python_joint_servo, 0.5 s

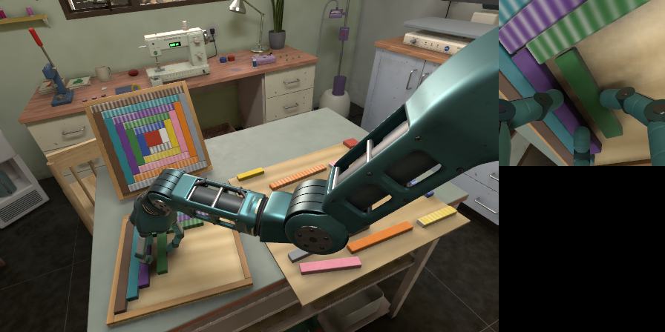R joints -30 25 70 -14 -49 -145, 553 273 42, 9 21 -97, -99 -7 -11, 43, tips 0 -30 152, 26 15 152, -26 15 152. Torso joints 731. Base. Camera 73 330 583, 64 -48 -60, -64 -76 -7
arm.servo_j([-0.525, 0.439, 1.217, -0.243, -0.858, -2.537])
arm.gripper.move(0.043)
arm.move_thumb(0.000, -0.030, 0.152)
arm.move_index(0.026, 0.015, 0.152)
arm.move_middle(-0.026, 0.015, 0.152)
torso.move(0.731)
base.move(0.000, 0.000, 0.000)

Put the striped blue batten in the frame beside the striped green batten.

arm.servo_j([-0.545, 0.480, 1.148, -0.267, -0.827, -2.500])
arm.move_thumb(0.000, -0.030, 0.153)
arm.move_index(0.027, 0.015, 0.152)
arm.move_middle(-0.027, 0.015, 0.153)
